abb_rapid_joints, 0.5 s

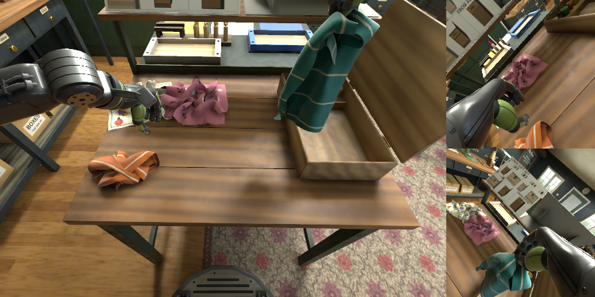R joints 117 55 -73 107 89 -81 37, 474 -176 401, 19 8 -98, 92 34 20, 0, tips 16 43 124, 22 55 125, 3 51 124, -13 49 122, -28 50 109. L joints 92 58 -87 123 64 -70 53, 468 192 147, 1 0 -100, -96 27 -1, 29, tips 15 -25 124, 21 -69 125, 4 -69 125, -13 -69 122, -27 -71 109. Torso joints 356. Base. Head 0 52. Camera 98 14 522, 61 -1 -79, 0 -100 1
T_ROB_R: MoveAbsJ [116.5,54.6,-73.0,106.8,89.0,-81.4,36.8], vmax, fine, tool0;
T_ROB_R: g_MoveTo 0.0;
T_ROB_R: Set_thumb [15.6,43.1,124.1];
T_ROB_R: Set_index [21.6,54.9,125.2];
T_ROB_R: Set_middle [3.3,51.1,124.4];
T_ROB_R: Set_ring [-12.6,48.7,121.8];
T_ROB_R: Set_little [-27.9,50.5,109.3];
T_ROB_L: MoveAbsJ [92.4,58.1,-87.4,122.7,63.7,-69.8,53.2], vmax, fine, tool0;
T_ROB_L: g_MoveTo 28.8;
T_ROB_L: Set_thumb [15.0,-24.9,124.1];
T_ROB_L: Set_index [21.2,-68.6,125.0];
T_ROB_L: Set_middle [3.9,-68.8,125.3];
T_ROB_L: Set_ring [-12.8,-68.6,121.9];
T_ROB_L: Set_little [-27.5,-70.9,108.8];
Set_torso [356.2];
Set_base [0.0,0.0,0.0];
Set_head [0.0,51.9];

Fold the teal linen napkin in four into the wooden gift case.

T_ROB_R: MoveAbsJ [117.0,60.2,-72.8,104.8,88.8,-87.0,34.5], vmax, fine, tool0;
T_ROB_R: Set_thumb [18.8,71.1,109.0];
T_ROB_R: Set_index [19.9,38.9,118.1];
T_ROB_R: Set_middle [4.7,44.6,120.7];
T_ROB_R: Set_ring [-12.5,49.2,121.1];
T_ROB_R: Set_little [-27.8,50.5,109.3];
T_ROB_L: g_MoveTo 29.1;
T_ROB_L: Set_thumb [14.7,-24.2,124.4];
T_ROB_L: Set_index [20.9,-69.4,125.9];
T_ROB_L: Set_middle [3.8,-68.3,125.5];
T_ROB_L: Set_ring [-12.2,-68.3,122.0];
T_ROB_L: Set_little [-27.4,-71.0,108.8];
Set_base [-0.1,0.0,0.0];
